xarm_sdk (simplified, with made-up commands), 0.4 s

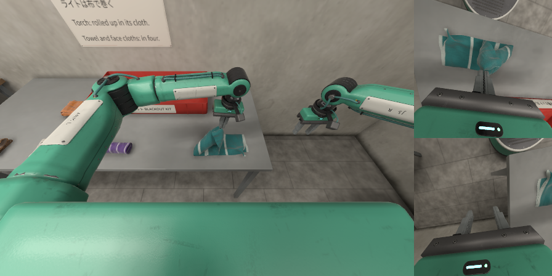R 503 -425 138, -1 1 -100, 0 100 1, 48. L 523 -68 160, 0 14 -99, -4 99 14, 2. Base. Head 0 55. Camera 127 -3 627, 57 0 -82, 0 -100 0
right.set_servo_cartesian([502.8, -424.8, 138.3, 179.6, -0.6, -179.9])
right.set_gripper_position(370)
left.set_servo_cartesian([522.7, -68.5, 159.6, 171.9, 0.1, -177.5])
left.set_gripper_position(16)
base.move(0.0, 0.0, 0.0)
head.move(0.0, 55.0)

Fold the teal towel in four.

right.set_servo_cartesian([502.8, -424.9, 138.2, 179.6, -0.6, -179.9])
left.set_servo_cartesian([524.8, -112.3, 123.4, 169.6, 0.5, -177.5])
left.set_gripper_position(27)
base.move(0.0, -0.1, 0.0)
